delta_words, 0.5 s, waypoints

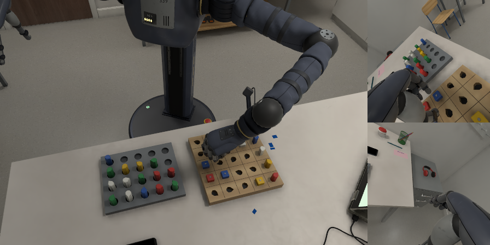R -472 463 638, 0 100 0, -30 0 -95, 96, tips 15 -12 123, 21 106 124, 4 106 125, -13 107 122, -28 104 102. L 105 693 439, 0 100 0, 100 0 9, 19, tips 15 -23 124, 16 -71 125, 6 -43 74, -10 -40 65, -21 -39 58. Camera 1526, 1 78 63, 100 -1 0

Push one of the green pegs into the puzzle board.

R right 0 tipaway 0 L left 114 down 10 near 71 cw 9t500500500i500500500m500500500r500500501l501500501
